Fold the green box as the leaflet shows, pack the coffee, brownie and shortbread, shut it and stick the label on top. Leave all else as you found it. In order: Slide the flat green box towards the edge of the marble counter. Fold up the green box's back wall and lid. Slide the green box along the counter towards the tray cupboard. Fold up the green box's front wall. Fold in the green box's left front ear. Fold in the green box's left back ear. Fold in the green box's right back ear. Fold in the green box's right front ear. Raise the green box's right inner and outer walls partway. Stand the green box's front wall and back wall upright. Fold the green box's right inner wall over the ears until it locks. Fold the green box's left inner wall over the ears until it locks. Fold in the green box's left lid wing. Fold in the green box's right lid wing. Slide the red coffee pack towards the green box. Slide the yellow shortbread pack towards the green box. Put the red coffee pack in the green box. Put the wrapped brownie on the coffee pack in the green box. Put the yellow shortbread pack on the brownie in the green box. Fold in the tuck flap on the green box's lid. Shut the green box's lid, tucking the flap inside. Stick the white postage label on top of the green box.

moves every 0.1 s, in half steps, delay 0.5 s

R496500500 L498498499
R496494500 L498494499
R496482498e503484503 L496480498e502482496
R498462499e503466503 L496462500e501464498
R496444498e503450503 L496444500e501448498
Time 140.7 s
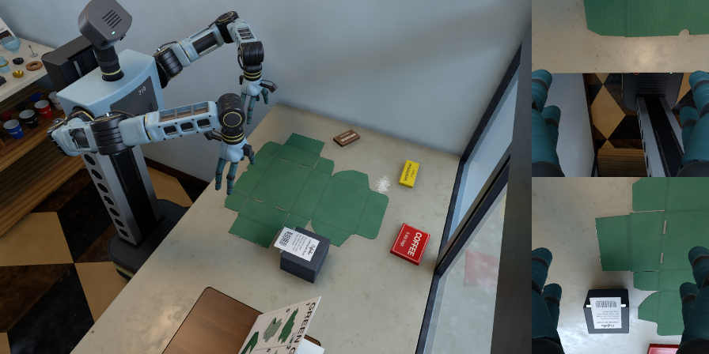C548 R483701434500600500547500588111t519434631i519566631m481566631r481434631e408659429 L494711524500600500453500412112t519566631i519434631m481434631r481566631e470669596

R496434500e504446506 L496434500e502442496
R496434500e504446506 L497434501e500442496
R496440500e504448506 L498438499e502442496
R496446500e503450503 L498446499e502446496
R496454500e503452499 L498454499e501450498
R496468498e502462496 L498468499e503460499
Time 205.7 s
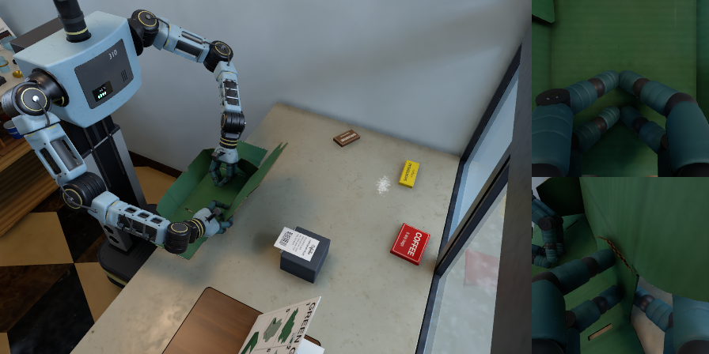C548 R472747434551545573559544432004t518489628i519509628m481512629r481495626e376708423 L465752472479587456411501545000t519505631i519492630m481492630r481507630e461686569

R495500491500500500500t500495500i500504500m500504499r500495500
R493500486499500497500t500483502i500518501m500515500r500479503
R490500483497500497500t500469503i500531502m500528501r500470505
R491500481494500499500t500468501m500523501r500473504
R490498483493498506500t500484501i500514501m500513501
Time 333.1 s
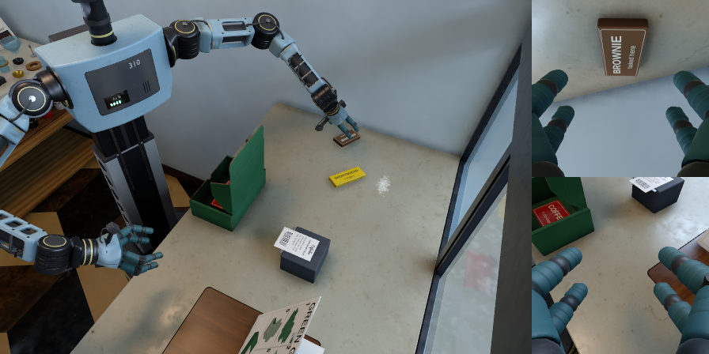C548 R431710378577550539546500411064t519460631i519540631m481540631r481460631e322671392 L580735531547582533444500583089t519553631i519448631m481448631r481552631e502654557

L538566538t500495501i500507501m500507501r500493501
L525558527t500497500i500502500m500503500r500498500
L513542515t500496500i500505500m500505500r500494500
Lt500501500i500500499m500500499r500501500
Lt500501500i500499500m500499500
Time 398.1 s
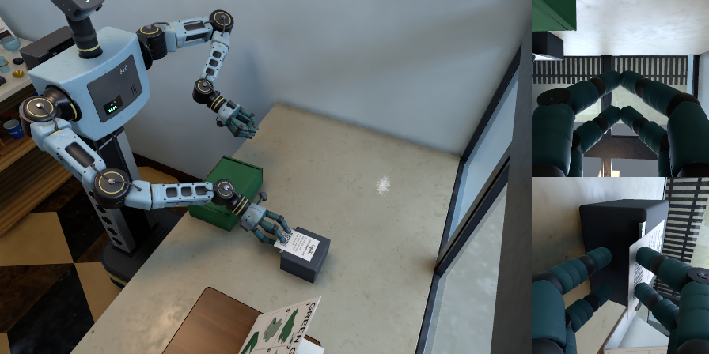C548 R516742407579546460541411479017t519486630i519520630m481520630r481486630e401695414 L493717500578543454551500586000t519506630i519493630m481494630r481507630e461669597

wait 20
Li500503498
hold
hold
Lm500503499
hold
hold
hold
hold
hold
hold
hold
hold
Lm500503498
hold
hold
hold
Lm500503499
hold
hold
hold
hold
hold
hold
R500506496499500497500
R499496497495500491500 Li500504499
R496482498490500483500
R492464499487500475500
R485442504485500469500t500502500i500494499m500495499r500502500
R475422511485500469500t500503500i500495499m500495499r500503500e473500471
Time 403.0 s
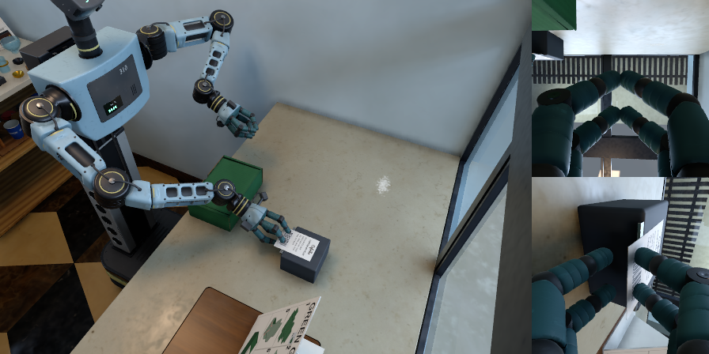C548 R516742407579545460540411479016t519486629i519519630m481519630r481488629e402695414 L493717500578543454551500586000t519506630i519493630m481493630r481507630e461669597

R475426513487500475500t500504499i500494498m500494498r500505499e479494473
R481452509t500501501i500500502m500500502r500500502 Lm500504499
R492478503t500501502i500501503m500501503r500499503
Rt500501502i500501503m500501503r500500503
Rt500503501i500498501m500498501r500502501
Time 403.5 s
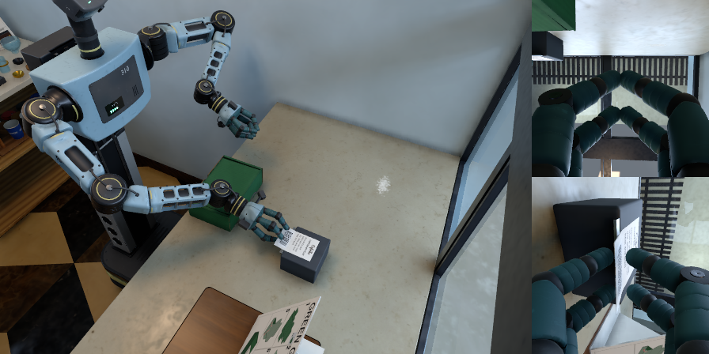C548 R516736407585530457527405486008t519487629i519512629m481513629r481489629e398697412 L494717500577543454551500586000t519506630i519493631m481493630r481507630e461669597

Rt500505500i500496500m500496500r500505500
Rt500505500i500495500m500495500r500505500
R496498500i500496500m500495500
R490502502501500503500t500487500i500512500m500512500r500487500
R481506505505500509500t500483499i500516499m500515499r500483499
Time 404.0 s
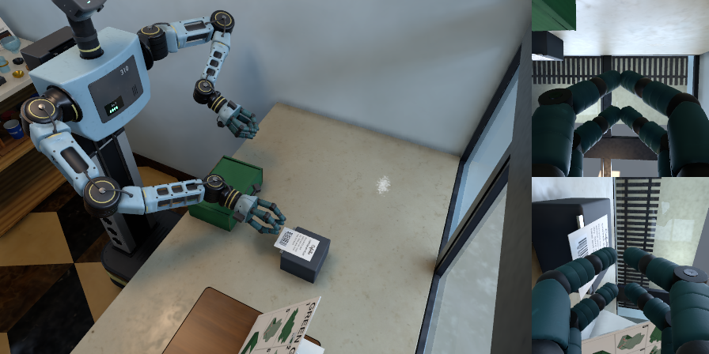C548 R514728409587521456519402491003t519490631i519510631m481511631r481490631e396696408 L493717500578543454551500586000t519506630i519493631m481494630r481507630e461669597

R471510507507500514500
R466512507510500517500
R471516507510500517500t500498500i500503500m500503500r500497500
R481522505510502517500 Li500503498
R490528502510502517500
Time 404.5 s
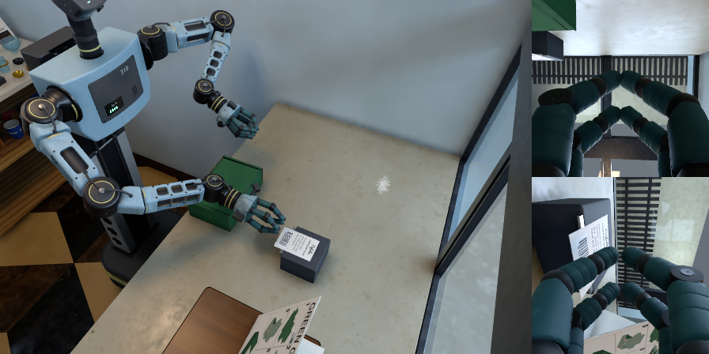C548 R513728409587522456519402490008t519487632i519512632m481512632r481488632e395696408 L493717500578543454551500586000t519506630i519493631m481494631r481507630e461669597

R495530502509500519500
R497524501508500517500
R496514500
hold
hold
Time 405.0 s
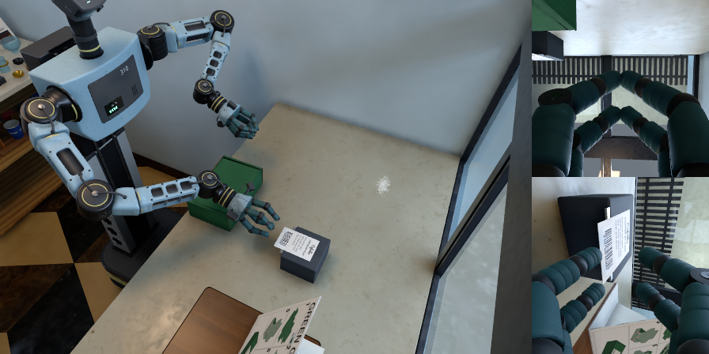C548 R508732410583535457531406484029t519477631i519523631m481522631r481477631e393696405 L493717500578543454551500586000t519506630i519493630m481494631r481507630e461669597

hold
hold
hold
hold
R496498498
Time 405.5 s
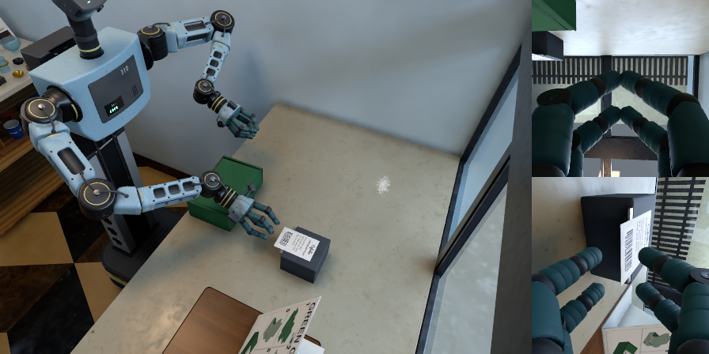C548 R507736410580544459539410480029t519477631i519523631m481522631r481477631e394695405 L493717500578543454551500586000t519506630i519493630m481494631r481507630e461669597

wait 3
R517510490
R535518480t500505500i500495500m500496500r500505500e528496525 Lm500503498
R544518475
R538510478t500505500i500495500m500496500r500505500
R529502484t500501500i500499500m500499500r500501500
R517498490t500504499i500494498m500494498r500506498 Li500504499m500503499
Rt500502500i500498500m500497500r500502500
Rt500503499i500495499m500495499r500505499
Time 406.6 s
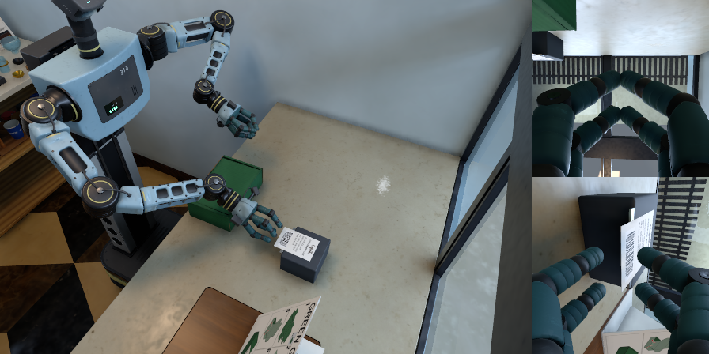C548 R511738408580544458539410480025t519480631i519521631m481521631r481479631e395695407 L493717500578543454551500586000t519506630i519493630m481494630r481507630e461669597

Rt500499501i500502501m500502501r500498501
Rt500503499i500496499m500496499r500504499
Rt500503501i500497501m500497501r500503501
Rt500504501
Rt500504501i500497501m500497501r500503501
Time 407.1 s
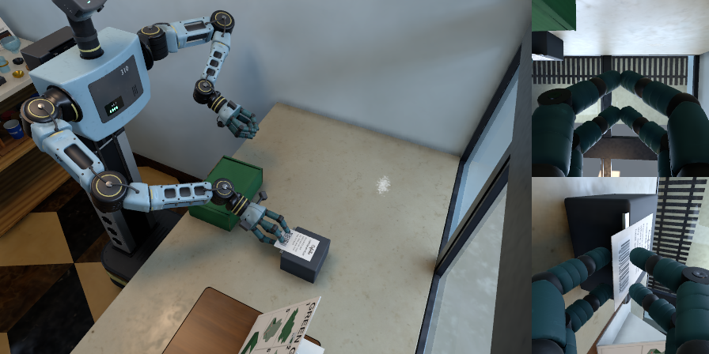C548 R516739406580544459539410480014t519485631i519515630m481515630r481485630e400694411 L493717500578543454551500586000t519506630i519493631m481493630r481507630e461669597

Rt500505500i500496500m500496500r500504500
Rt500506500i500495500m500495500r500505500
Rt500506500i500495500m500495500r500505500 Lm500504499
Ri500495500m500495500r500505500
Rt500503498i500495498m500496498r500504498
Rt500507496i500489495m500490495r500509495
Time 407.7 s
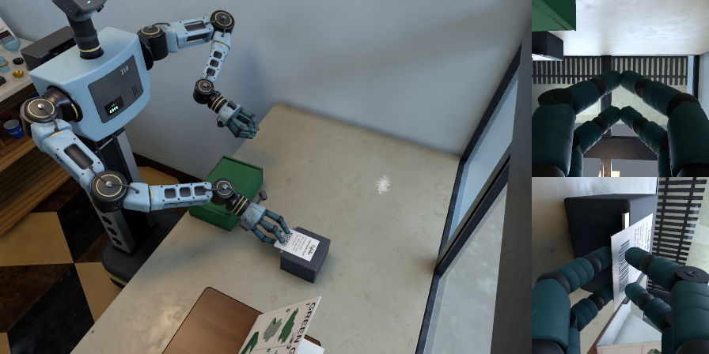C548 R516739406580544459539410480005t519490632i519511631m481511631r481489631e400694411 L493717500578543454551500586000t519506630i519493631m481493630r481507630e461669597

Rt500511494i500484491m500484491r500515492
Rt500511494r500515492
R496498500501500498500
R495490502497500492500t500510495
R492478503492500483500
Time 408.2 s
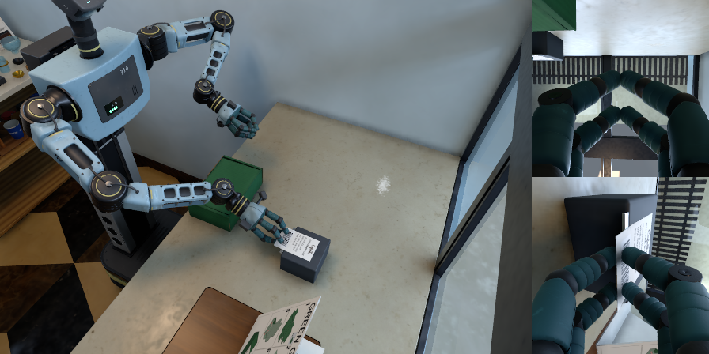C548 R516739406580544459539410480000t519494632i519508632m481508631r481493631e400694411 L493717500578543454551500586000t519506630i519493631m481494631r481507630e461669597

R488464503487500475500r500513493
R482448507485500469500t500509496
R476432509485500469500i500485492
R475424513486500472500e476496474
R481440509489500480500
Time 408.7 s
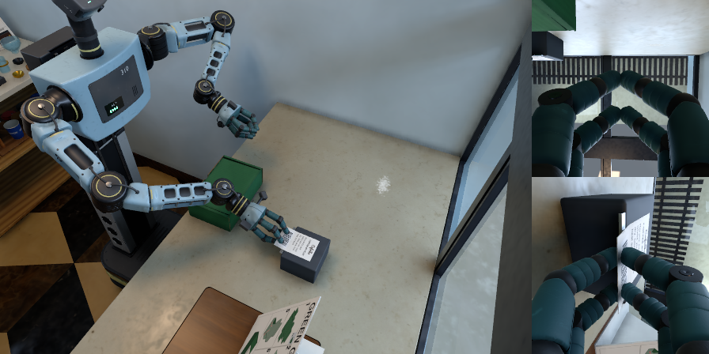C548 R516738405581541458536409481000t519495630i519507631m481507630r481495630e400694411 L493717500577543454551500586000t519506630i519493631m481494631r481507630e461669597

R489464506
hold
hold
hold
Li500503498
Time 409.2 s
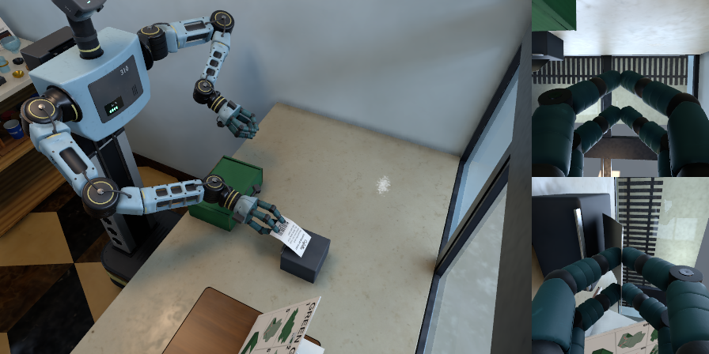C548 R513726407587521455518402490000t519496630i519507631m481507630r481495630e395696407 L493717500578543454551500586000t519506630i519493631m481494631r481507630e461669597

R479496523503500499500 L496500494497492507500m500503498
R446488568 L495502481490480524500e528488460
R414488606503502497500 L494502469484468537500i500503499e539490441
R394494626503500499500 L495502463481462544500e540492430
R384500630504500500500 L494502460480460546500e536492433
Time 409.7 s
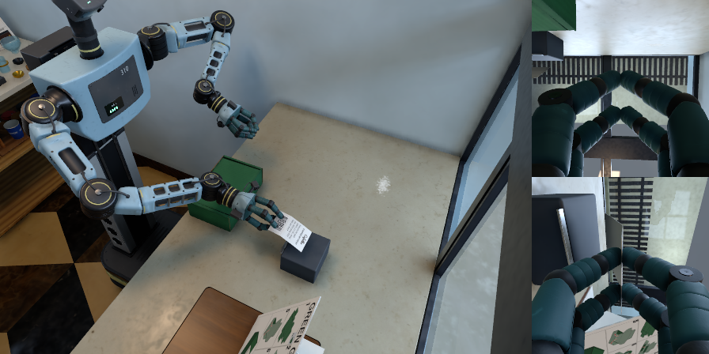C548 R512723408587517455515401492000t519496630i519507631m481507630r481495630e394696406 L493717500578543454551500586000t519506630i519493631m481494631r481507630e461669597

R380498629504500502500 L494502460479458548500
R378492628503498503500e486532516 L495502461479458548500
R376486627500498504500e495532522 L495504461479458548500
R374490624499496506500e500532530 L495504461477460547500
R372504623500496509500e502540540 L495504461477460547500
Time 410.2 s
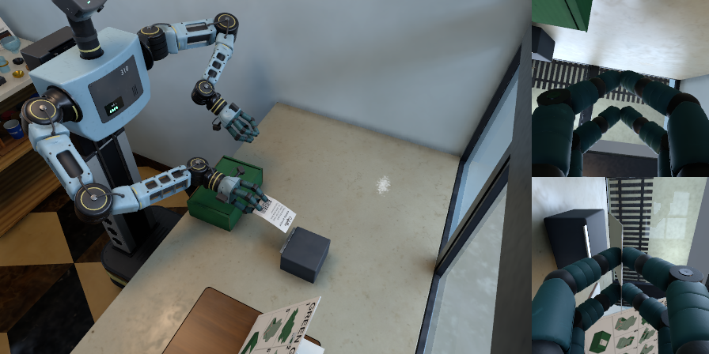C548 R498722425588518455515402490000t519496630i519507631m481507630r481495630e390699405 L493718495575555463533517593000t519506630i519493630m481494630r481507630e466668589

R395510600500496509500 L495502463477460547500i500504499
R434510561 L496502463479460548500
R469504526 L496504463479460548500
L497506462479460548500
L497504462478458545500
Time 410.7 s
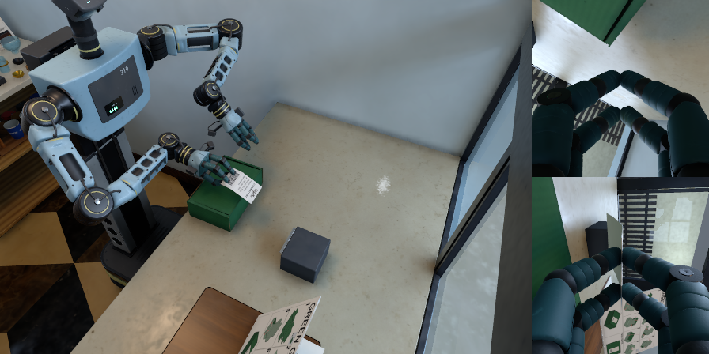C548 R473721451588521457518402489000t519496630i519507631m481507630r481495630e387706408 L492720487562574474495537593000t519506630i519493630m481494630r481507630e471668577

L497504462478458545500
L496504463478460545500
L498504464477460547500
L498506464477460547500
L498506464477460547500
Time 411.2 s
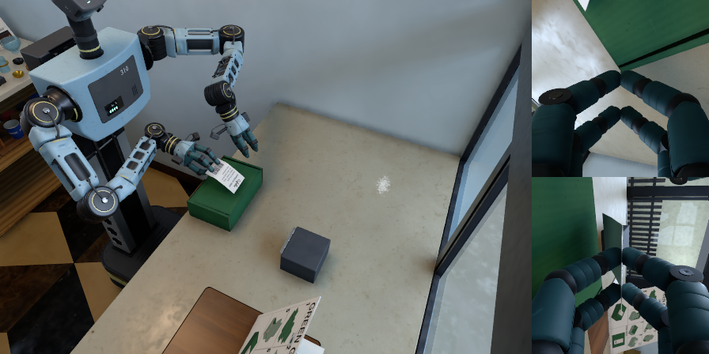C548 R462722462588524459522403489000t519496630i519507631m481507630r481495630e387710413 L492721479540588476455542579000t519506630i519493631m481494630r481507630e473670569

Rt500507496i500484491m500485492r500512494 L498506464477458547500e499518482
L497506466477458547500
R497508501 L496506465477458547500
R497526501 L496506465478460545500
R497538501 L485508454481468538500
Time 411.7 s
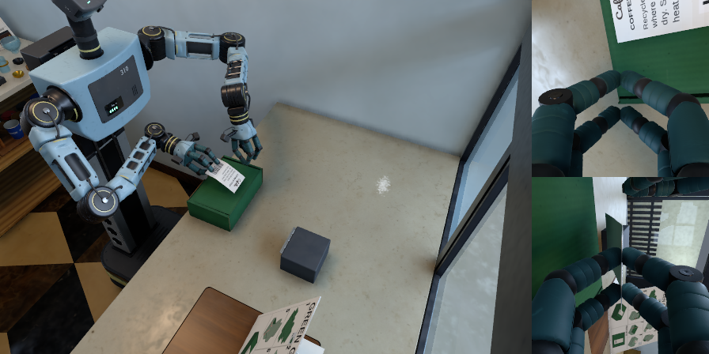C548 R462722462588524459522403489000t519496630i519507631m481507630r481495630e387710413 L491723471517594470421531554000t519506630i519493631m481494630r481507630e474673564

R497542501 L463514436490480524500
R493536501502498505500 L448520425
R490530502506498516500 L446528428
R490522502509498519500e499498497 L459532449
L476534474
